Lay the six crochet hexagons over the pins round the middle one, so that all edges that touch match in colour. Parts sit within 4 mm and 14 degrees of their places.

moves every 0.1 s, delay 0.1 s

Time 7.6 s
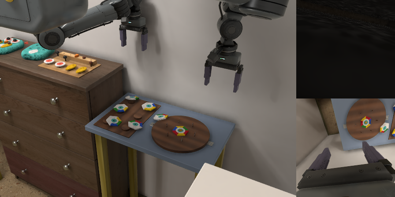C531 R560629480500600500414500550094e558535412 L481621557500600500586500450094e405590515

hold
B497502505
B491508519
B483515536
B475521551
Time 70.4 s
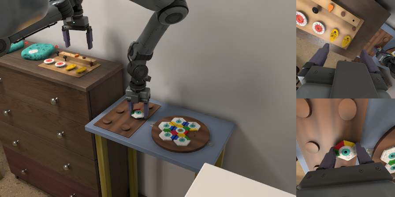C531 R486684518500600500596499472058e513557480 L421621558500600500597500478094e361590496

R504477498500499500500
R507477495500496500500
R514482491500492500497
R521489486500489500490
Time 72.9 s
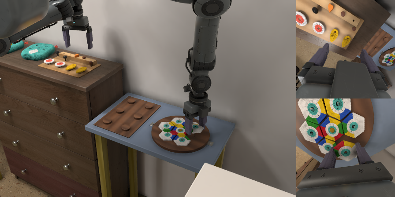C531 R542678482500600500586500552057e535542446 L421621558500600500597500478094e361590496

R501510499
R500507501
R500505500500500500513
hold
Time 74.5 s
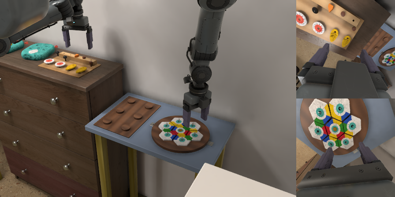C531 R541666483500600501586500552082e538535439 L421621558500600500597500478094e361590496

R484467509
R485472509
R489480507
R493488504
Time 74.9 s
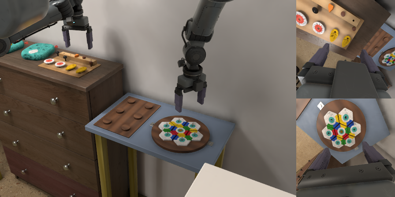C531 R534651486500600501586499552094e540529433 L421621558500600500597500478094e361590496

hold
R499499501
hold
hold
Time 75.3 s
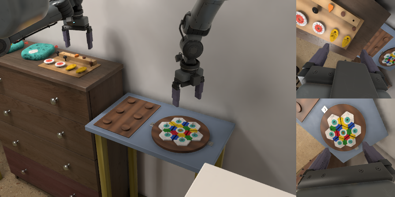C531 R532648487500600501586500552094e540528432 L421621558500600500597500478094e361590496

hold
hold
hold
hold
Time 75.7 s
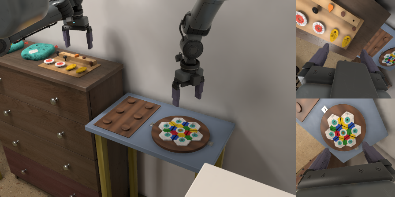C531 R532648488500600501586500552094e540528433 L421621558500600500597500478094e361590496

hold
hold
hold
hold
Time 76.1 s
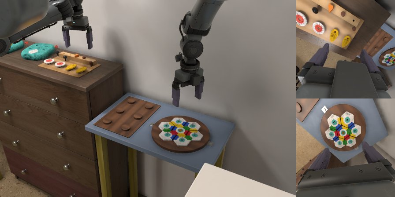C531 R532648488500600501586500552094e540528433 L421621558500600500597500478094e361590496

done
